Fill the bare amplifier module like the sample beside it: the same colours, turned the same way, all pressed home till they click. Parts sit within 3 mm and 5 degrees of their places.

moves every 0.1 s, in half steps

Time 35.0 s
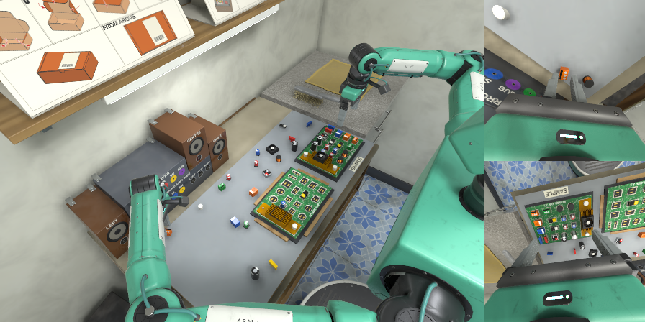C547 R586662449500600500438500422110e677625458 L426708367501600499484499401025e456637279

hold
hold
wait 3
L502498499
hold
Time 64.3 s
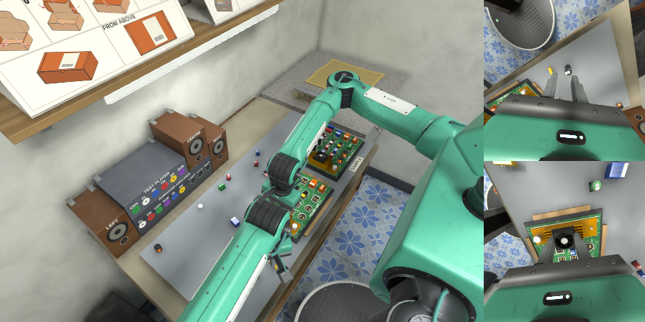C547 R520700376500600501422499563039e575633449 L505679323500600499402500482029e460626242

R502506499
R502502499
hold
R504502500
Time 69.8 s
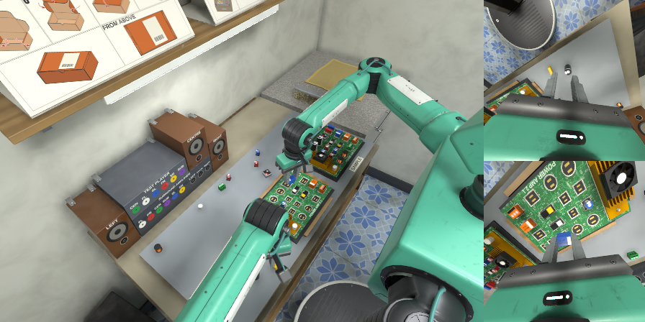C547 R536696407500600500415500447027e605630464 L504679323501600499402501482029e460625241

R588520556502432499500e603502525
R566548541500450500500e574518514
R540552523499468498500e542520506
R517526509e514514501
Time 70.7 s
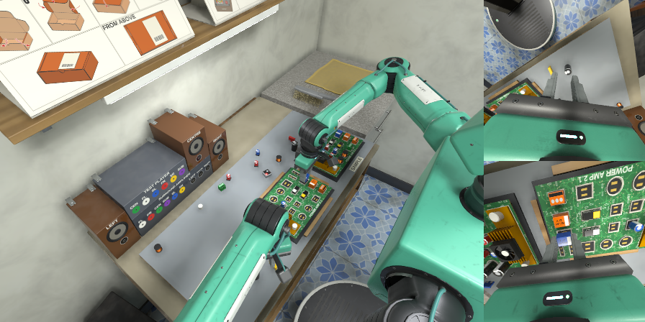C547 R548704415501600500437500422027e623632468 L504679323501600499402500482029e460625241

R501510497
R501512497
R500512500
R500524500
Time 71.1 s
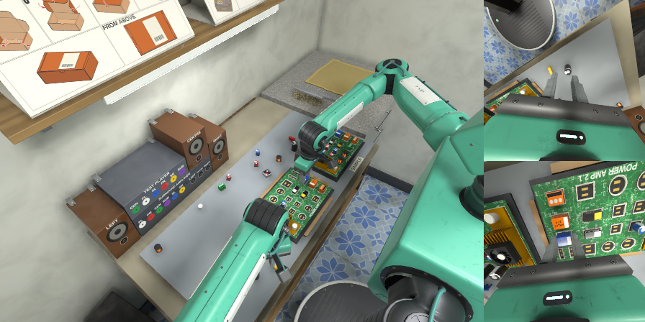C547 R548707415501600500437500422027e623634468 L504679323501600499402500482029e460625241

R502536499
R503538501
R503534501
R503520501
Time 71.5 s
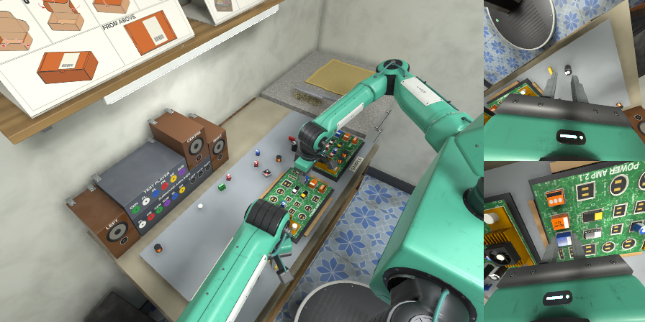C547 R548707415500600500437501422027e622634467 L505679322500600500402500482029e460626242

R503506498
R503504498
R503502498
hold
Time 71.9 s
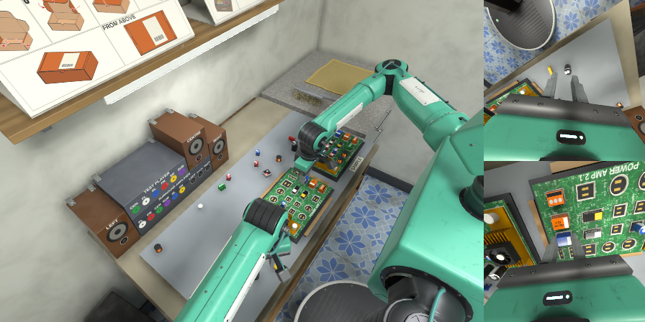C547 R548707415501600500437501422027e622634467 L504679323501600499402501482029e460626241

hold
R502502499500500500510
hold
hold
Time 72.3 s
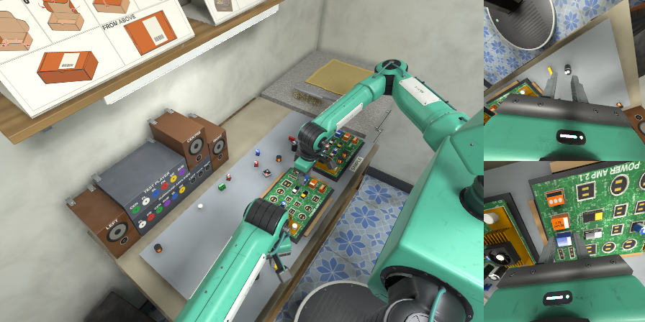C547 R548707415501600500437501422037e622634467 L504679323501600499402500482029e460625241

hold
R502492499
R502462499
R499434503
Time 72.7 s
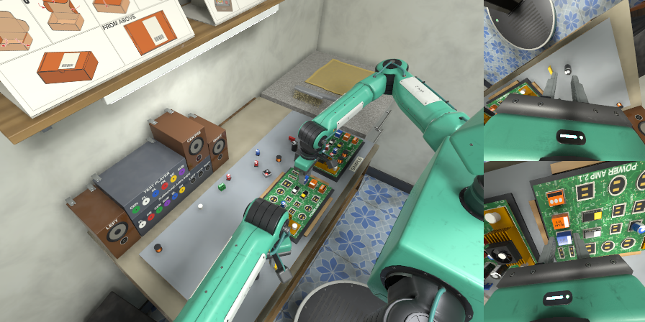C547 R548704415501600500437500422037e623633468 L504679323501600499402500482029e460625241

R489448522
R474480544e500484500
R455498571
R444500588
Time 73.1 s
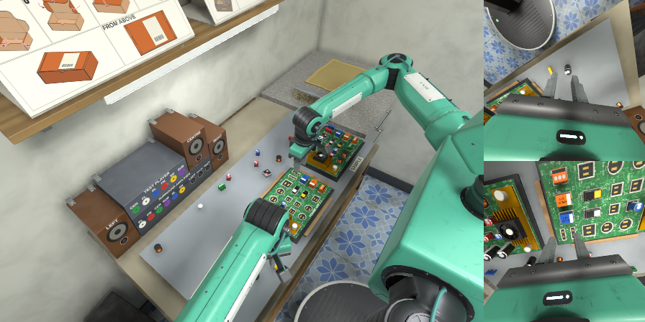C547 R542698424501600500437501422037e623629468 L504679323501600499402500482029e460625241

R442502597
R444510593
R454534574
R468552550
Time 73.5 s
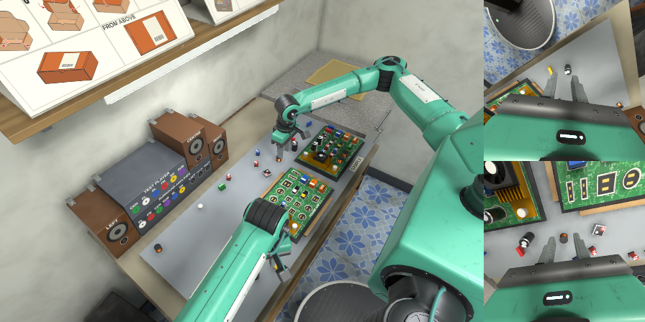C547 R530701444501600500437500422037e619631467 L504679323501600499402500482029e460625241

R484540525
hold
R502500499
hold
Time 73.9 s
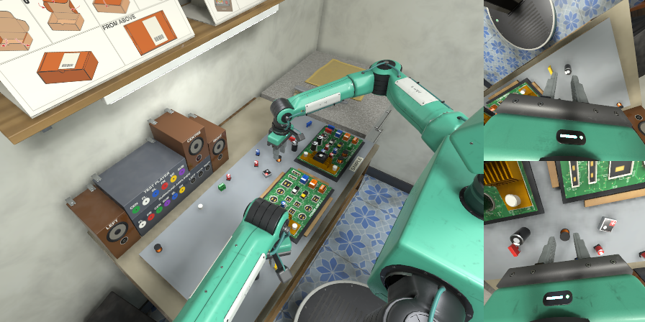C547 R528706447501600500437501422037e617634467 L504679323501600499402500482029e460625241

hold
hold
R502512499
R501524497
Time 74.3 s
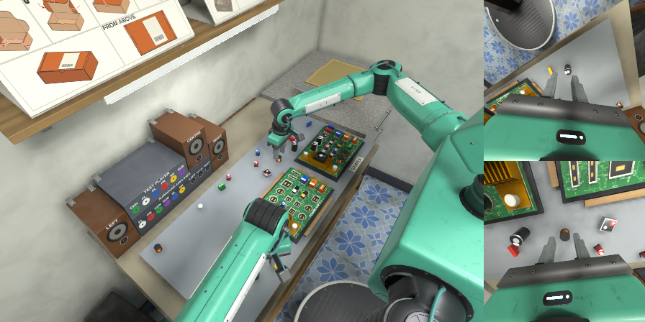C547 R528708447501600500437501422037e617634467 L504679323501600499402500482029e460625241

R501522497
R502514499
hold
hold
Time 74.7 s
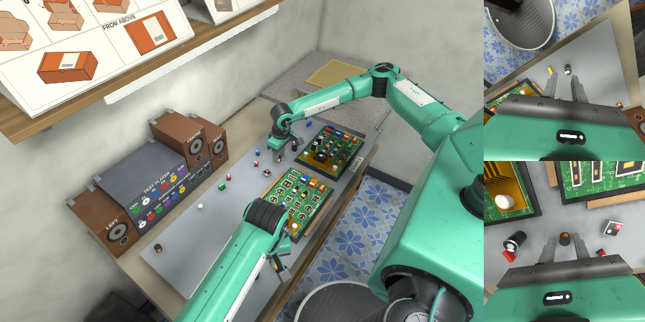C547 R528711447501600500437501422037e616636466 L504679323501600499402500482029e460625241

hold
hold
hold
R501498497
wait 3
R502498499500498500463
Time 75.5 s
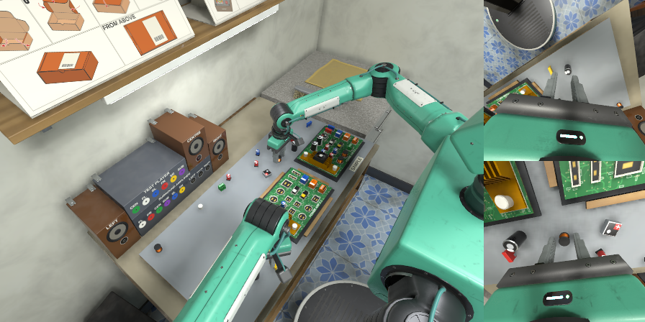C547 R527711447501600500437501422037e616636466 L504679323501600499402500482029e460625241

hold
hold
hold
hold
hold
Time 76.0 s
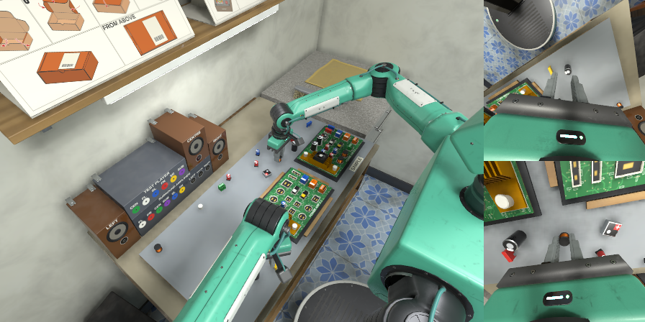C547 R527711447501600500438501422020e616636466 L504679323501600499402500482029e460625241

R507478484
R514440460
R523428430
R532448402
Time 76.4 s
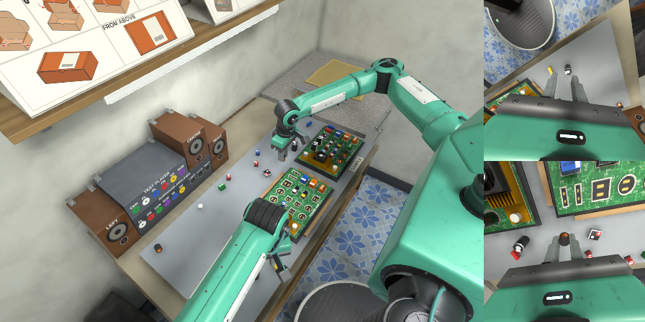C547 R531701436500600501438501422020e618632467 L504679323501600499402500482029e460625241

R536474388
R537490386e477496497
R537500386497502499500e469498494
R538500383
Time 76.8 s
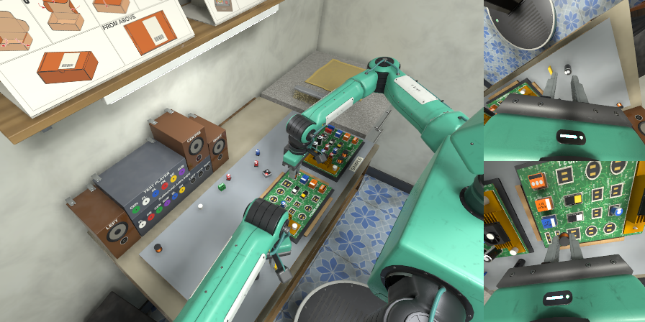C547 R539699411500600500437500422020e614631466 L504679323501600499402501482029e460625241

R538500383
R536500384
R533510399
R526528424
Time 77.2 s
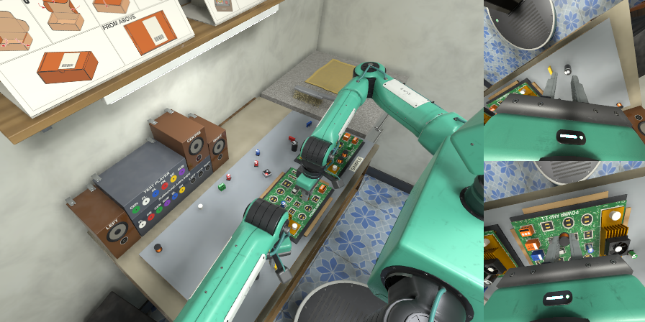C547 R546700388501600500437501422020e602633463 L504679323501600499402501482029e460625241

R516530455
R508516482
hold
hold
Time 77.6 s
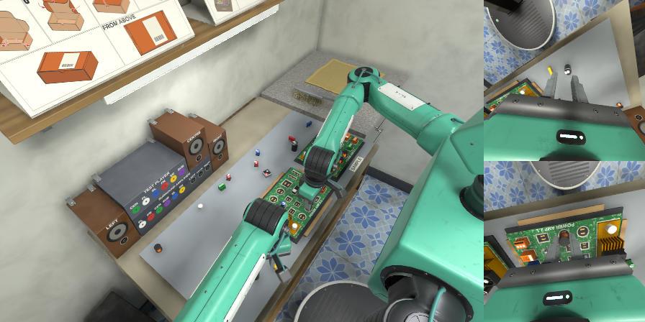C547 R547704384501600500437500422020e598636461 L504679323501600499402500482029e460625241

R502498499
R502502499
R501508502
R502512503
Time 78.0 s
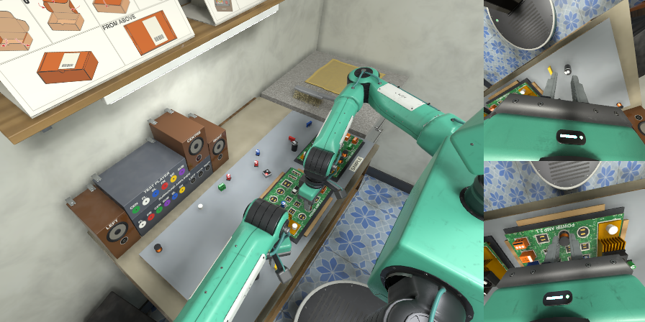C547 R547705384501600500437500422020e598637461 L504679323501600499402501482029e460625241

R503512501
R502516499
R502526499
R503532501e499512498
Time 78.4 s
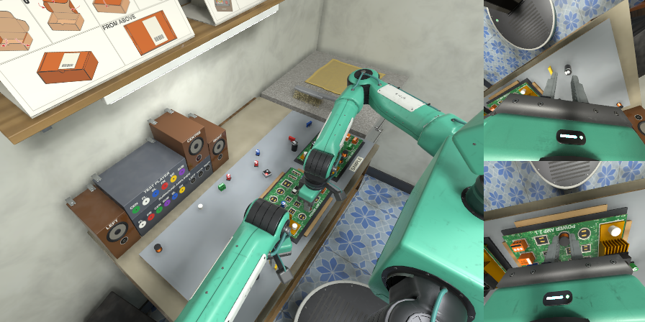C547 R547707384500600500437500422021e598638461 L505679323500600499402500482029e460625241

R503530501
R503520501
R503508501
R503502501
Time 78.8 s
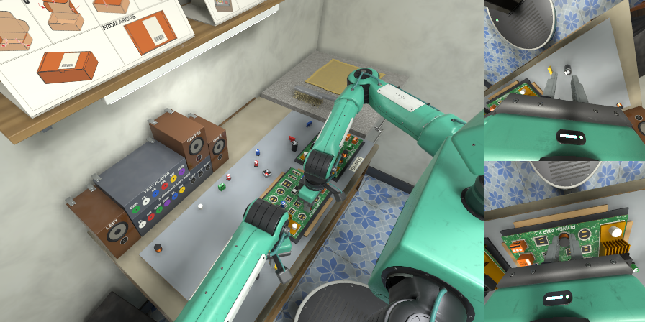C547 R547707385500600500437500422020e598638461 L504679323501600499402501482029e460625241

hold
hold
hold
hold
R503502501499500498515
